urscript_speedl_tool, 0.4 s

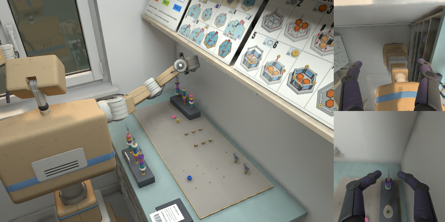R 32 749 1553, -33 56 76, 91 -2 41, 37, tips 0 -27 145, 0 26 146. L -758 681 1202, 0 100 0, 91 0 42, 126, tips 0 75 146, 0 -74 147. Base. Camera 1001, -3 56 83, 100 5 0

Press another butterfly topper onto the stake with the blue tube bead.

speedl(in_tool([0.008, 0.001, -0.016, 0.00, 0.00, 0.00]), a=5) # right
rq_move(180) # right
set_thumb([0.000, 0.000, 0.000]) # right
set_index([0.000, 0.000, 0.000]) # right
speedl(in_tool([0.000, 0.000, 0.000, 0.00, 0.00, 0.00]), a=5) # left
rq_move(0) # left
set_thumb([0.000, 0.000, 0.000]) # left
set_index([0.000, 0.000, 0.000]) # left
set_base([0.000, 0.000, 0.000])
